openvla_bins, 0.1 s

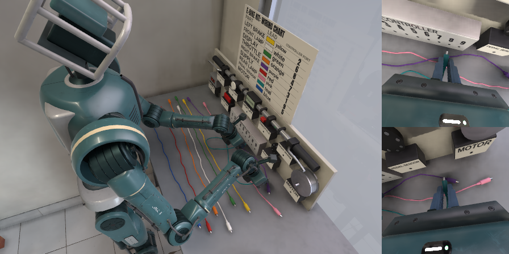R 280 206 988, 52 46 72, 36 65 -67, 12. L 229 77 1139, 53 43 74, 37 66 -65, 12. Base. Camera 908, 0 -71 -70

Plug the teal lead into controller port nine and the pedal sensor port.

128 128 128 128 128 128 0 128 128 128 128 128 128 0 128 128 128
